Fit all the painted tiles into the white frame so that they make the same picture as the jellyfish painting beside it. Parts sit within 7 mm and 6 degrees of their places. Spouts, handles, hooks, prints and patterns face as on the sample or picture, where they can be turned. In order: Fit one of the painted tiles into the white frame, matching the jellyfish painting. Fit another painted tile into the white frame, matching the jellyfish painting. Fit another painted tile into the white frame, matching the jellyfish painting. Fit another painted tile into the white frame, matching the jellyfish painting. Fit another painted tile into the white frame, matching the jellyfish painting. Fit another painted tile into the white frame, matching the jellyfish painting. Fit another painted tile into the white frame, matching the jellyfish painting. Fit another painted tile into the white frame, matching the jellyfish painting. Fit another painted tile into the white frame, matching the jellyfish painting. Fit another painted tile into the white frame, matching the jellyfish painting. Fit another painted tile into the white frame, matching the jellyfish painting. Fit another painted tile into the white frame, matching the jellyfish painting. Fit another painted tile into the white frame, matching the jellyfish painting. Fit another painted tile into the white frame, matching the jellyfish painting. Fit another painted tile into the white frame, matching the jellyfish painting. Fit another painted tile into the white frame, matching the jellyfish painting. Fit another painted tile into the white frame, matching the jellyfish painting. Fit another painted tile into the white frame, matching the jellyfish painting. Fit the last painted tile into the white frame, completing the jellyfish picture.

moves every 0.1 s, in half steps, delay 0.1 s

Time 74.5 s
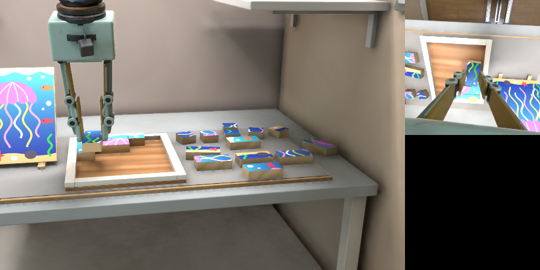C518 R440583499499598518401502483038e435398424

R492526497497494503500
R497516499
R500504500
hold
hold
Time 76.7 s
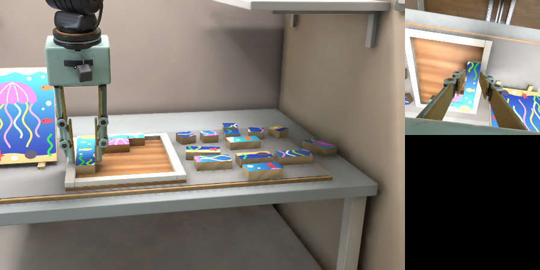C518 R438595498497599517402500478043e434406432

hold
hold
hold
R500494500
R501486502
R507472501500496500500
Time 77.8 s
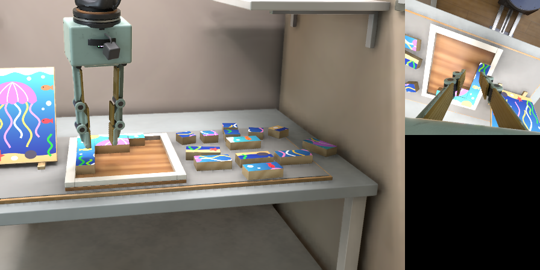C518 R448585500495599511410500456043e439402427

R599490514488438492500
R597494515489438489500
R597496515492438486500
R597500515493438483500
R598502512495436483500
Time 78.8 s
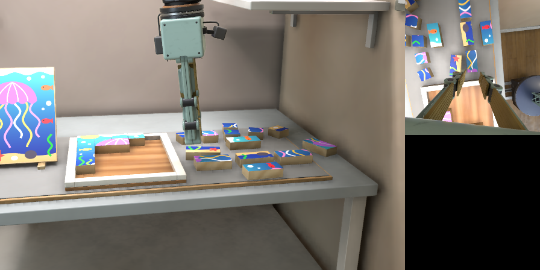C518 R497585506512599499501499400043e461412433

R543534504503470490500
R520530502
R503520503502498495500
R499512503
hold
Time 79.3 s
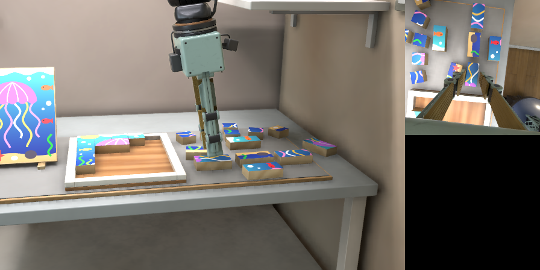C518 R505592507516599503519500402043e465417435

hold
hold
R502502499
R504506500
R507510501
R508510503
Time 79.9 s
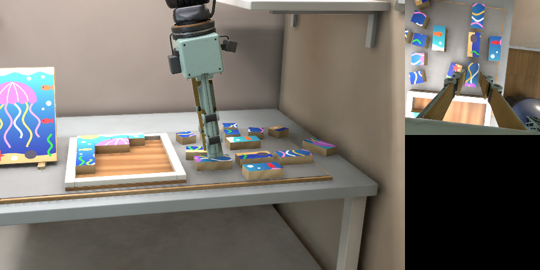C518 R505592507517598503519500402043e465417435

R507508501502498499500
R504508500
R502508499
R500510500
R500508500
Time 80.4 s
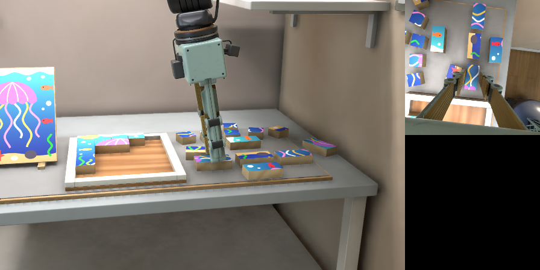C518 R507595507517598504520500402043e466419436

hold
hold
R500500500500500500489
hold
hold
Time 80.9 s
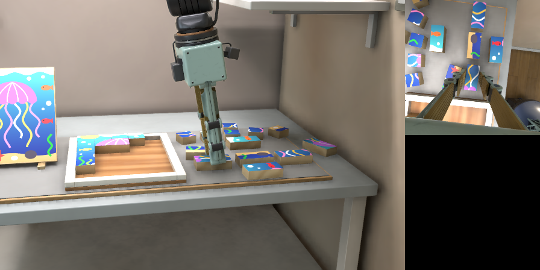C518 R507596507517598504519500402039e467419436

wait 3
R500494500500500500490
R500484500
R498466501
R494454500500504500500
R474450500498520501500
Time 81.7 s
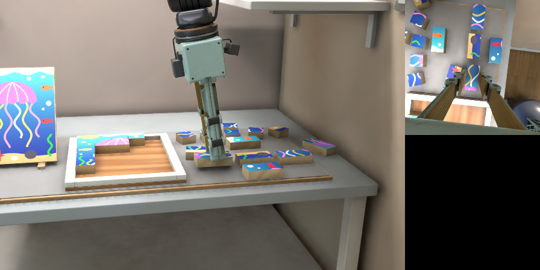C518 R507593508517598504520501402038e466417435

R451454501498536501500
R428464503497552499500
R417476504497560499500
R411484504498564501500
R411486504499564503500
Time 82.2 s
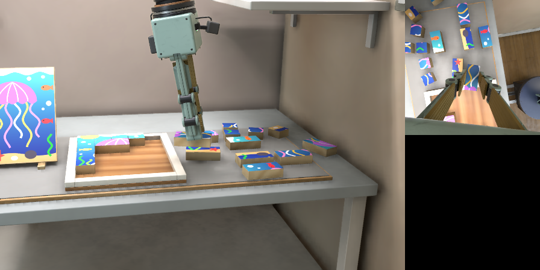C518 R493582508518598498485501401038e456412433

R409490505499564503500
R410494502499566503500
R410496502499566503500
R410498502499566503500
R410504502499566503500
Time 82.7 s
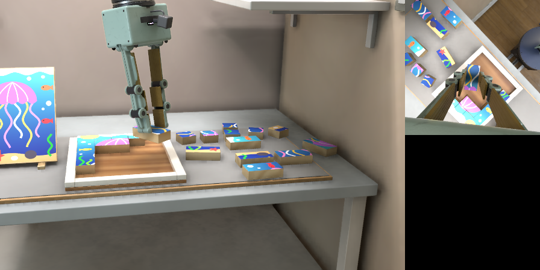C518 R470580509514598488433501426038e443412437

R413510503500564504500
R419516503502560504500
R429524501502552504500
R455530501500534504500
R480530499500516504500
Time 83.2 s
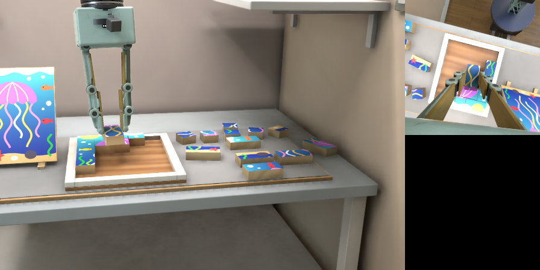C518 R447583509506598483403501475038e434416442

R496522500
R500512500
hold
hold
hold
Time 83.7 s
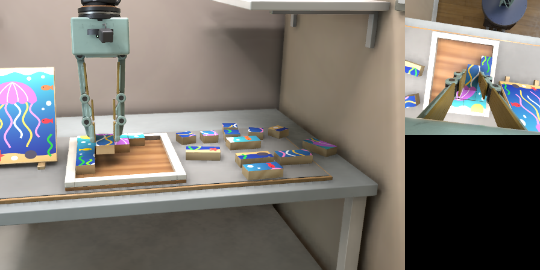C518 R446587509503598483402500479038e435418443

R500502500
R500506500
R500508500
R500510500
R500512500
R499512503
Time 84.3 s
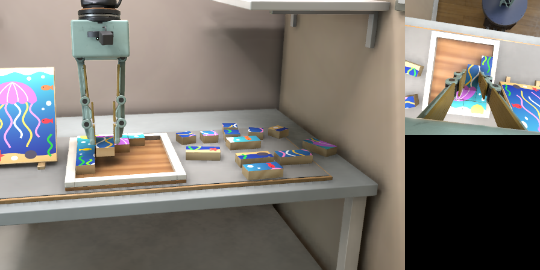C518 R446588509503598482402500478038e435419444

R497510503
R495510504
R494512502502500499500
R496510502
R500508500500500500510
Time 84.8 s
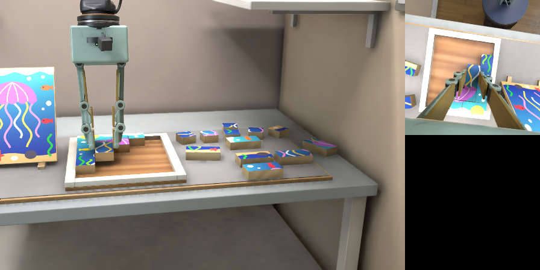C518 R445591510504598483402500478038e434421445

R502504499500500500505
R502504499
hold
hold
hold
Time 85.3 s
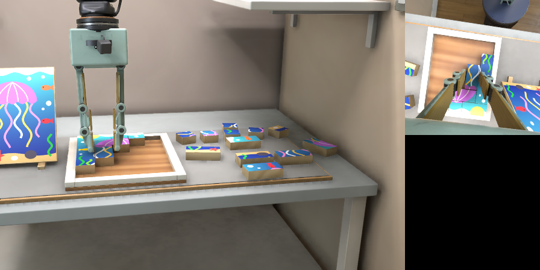C518 R445593510504598483402500478043e434421446

hold
R500494500
R501486502500500500504
R510476509497494499500
R524470522496486500500
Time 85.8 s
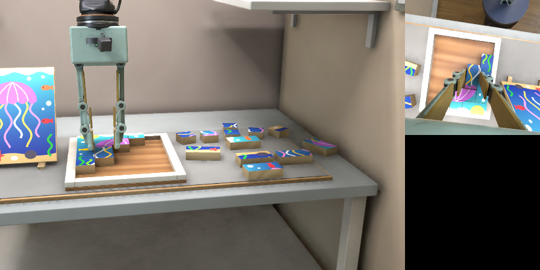C518 R446591510504598483402500478043e434421445

R550470542493474499500
R570472560492464497500
R581480573489456494500
R587484575491454493500
R589492576490452491500
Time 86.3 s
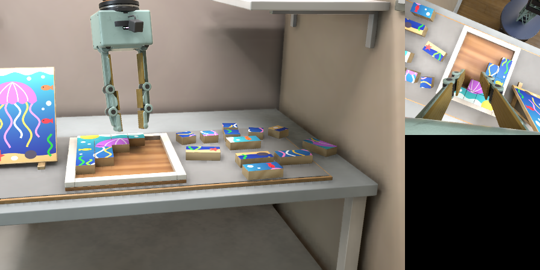C518 R461583523511597478413499451047e438427449

R589494576492450490500
R588496578493450488500
R590498578495450487500
R592500577497448486500
R595504578498448484500
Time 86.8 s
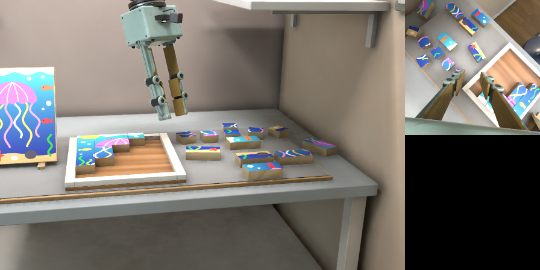C518 R484582543526594478441497419047e444444459

R595504578500448483500
R593508579500448483500
R592512577500448485500
R591518575502448484500
R583526566505454485500
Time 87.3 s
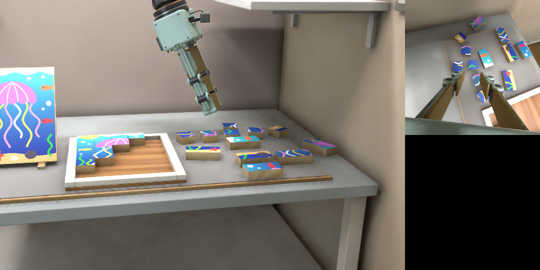C518 R507584562542590489481497402047e450459464

R565530553505462487500
R540532534505476491500
R518528517506488493500
R504518505505494496500
R499512503
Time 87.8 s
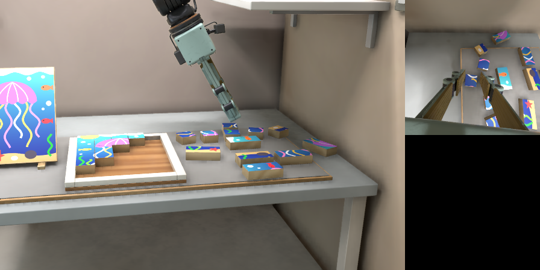C518 R519591571549587501503499400047e454467466

R500504500
hold
hold
hold
R500502500
R500506500
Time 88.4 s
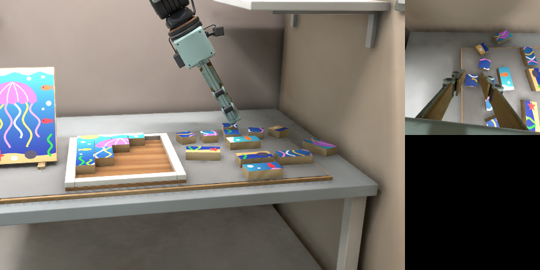C518 R519592571550587502504500400047e454466466

R500510500
R500512500
R500512500
R500512500
R500512500
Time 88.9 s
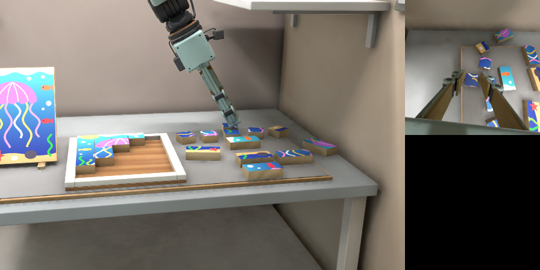C518 R519594571550587502504500400047e454467467

R500508500
hold
hold
R500498500500500500485
R500500500
hold
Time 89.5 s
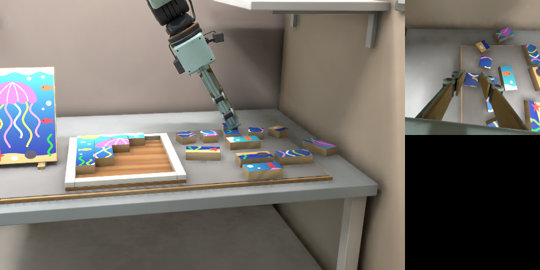C518 R519595571550587502504500400047e454468467

hold
hold
hold
R500502500500500500490
hold
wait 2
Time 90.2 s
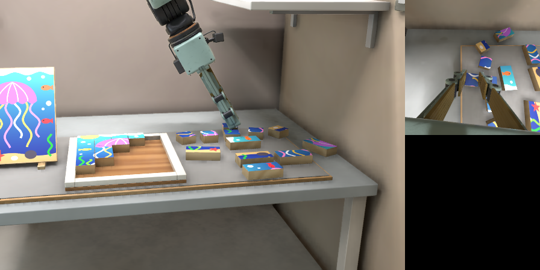C518 R519595571550587502504500400038e454468467

hold
R500494500
R500486500
R500468500
R497456497500504500500
R481454484500520500500
R465460471498538501500
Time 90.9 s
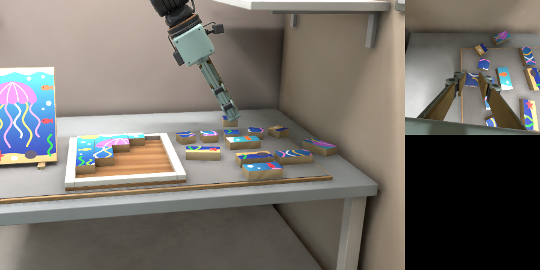C518 R519589571550587502502501400038e454465466

R448470457497554499500
R438478448497566499500
R433484443497570499500
R435486442496570500500
R435488440494572502500
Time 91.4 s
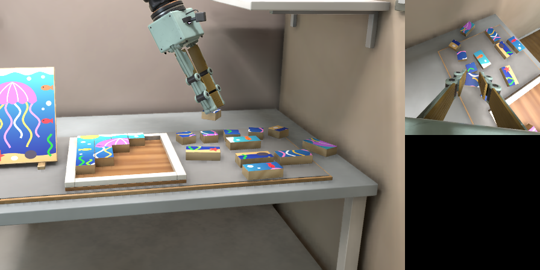C518 R504582559545587479453503412038e448466467

R435490440494572502500
R436492438496572502500
R438494437496572502500
R439494436497572503500
R440494438497572503500
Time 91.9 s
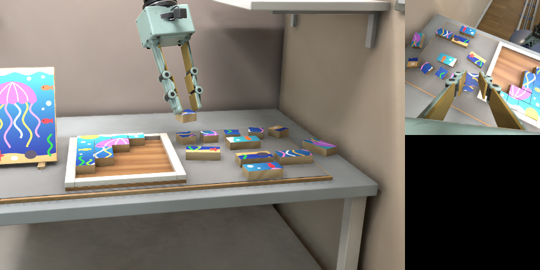C518 R487579542522587456408503460038e448469468

R440492438497572503500
R442494437500570504500
R446498436500570504500
R446496438500568504500
R450498441500566504500
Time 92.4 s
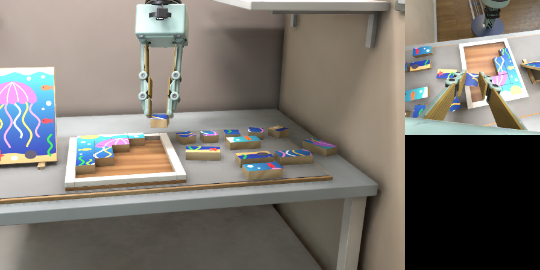C518 R473578527496587451401503514038e453459464

R452498440502566504500
R454500441502566504500
R454502441502564504500
R459504441502562504500
R459504441502562504500
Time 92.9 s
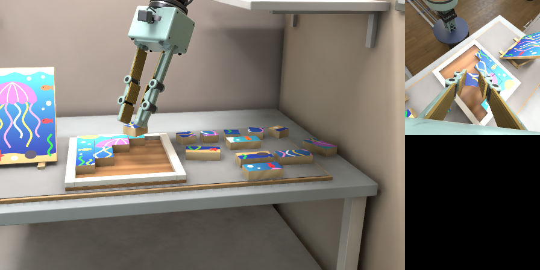C518 R461579512470588462424502564038e459439453

R462506444502562504500
R462510444500560504500
R465516447500558504500
R470520452499552503500
R479522465499536503500
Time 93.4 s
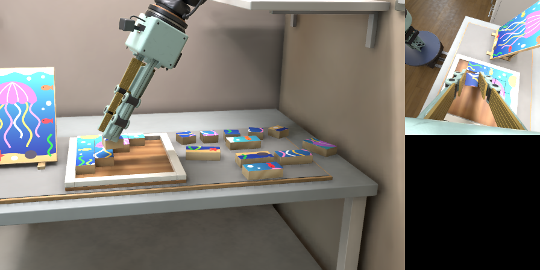C518 R451582498453587484467500594038e464421439

R491524482498518501500
R498520494
R499514498
hold
R500500500
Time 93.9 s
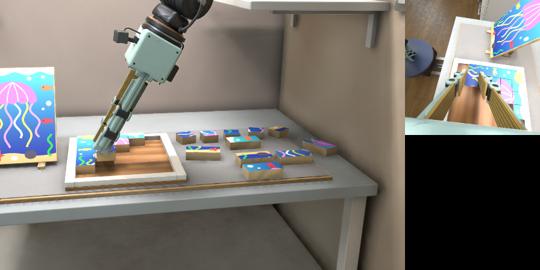C518 R449586495451587489478500598038e466420437

hold
hold
hold
R500504500
R500508500
R500512500
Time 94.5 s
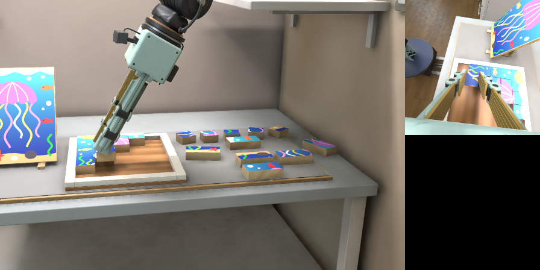C518 R449587495451587489478500598038e466419437

R500512500
R498512501
R497510503
R495510504
R495510504
